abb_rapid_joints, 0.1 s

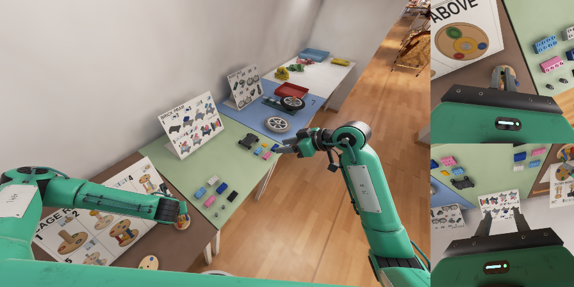R joints 24 34 -7 121 -116 88 -15, 568 -220 1167, 45 57 -69, -78 63 1, 50. L joints 59 45 -109 123 25 -77 -67, 416 198 881, 36 10 -93, 30 -95 1, 9. Torso joints 809. Base. Camera 136 5 1602, 70 4 -71, 6 -100 0
T_ROB_R: MoveAbsJ [23.8,33.6,-7.4,121.1,-116.2,88.4,-14.5], vmax, fine, tool0;
T_ROB_R: g_MoveTo 50.0;
T_ROB_L: MoveAbsJ [59.1,45.3,-109.4,122.8,25.2,-77.5,-67.1], vmax, fine, tool0;
T_ROB_L: g_MoveTo 8.8;
Set_torso [808.8];
Set_base [0.0,0.0,0.0];

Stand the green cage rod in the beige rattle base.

T_ROB_R: MoveAbsJ [23.8,33.6,-7.5,121.0,-116.2,88.4,-14.5], vmax, fine, tool0;
T_ROB_L: MoveAbsJ [59.1,45.2,-109.3,122.5,25.9,-77.2,-67.4], vmax, fine, tool0;
T_ROB_L: g_MoveTo 0.0;
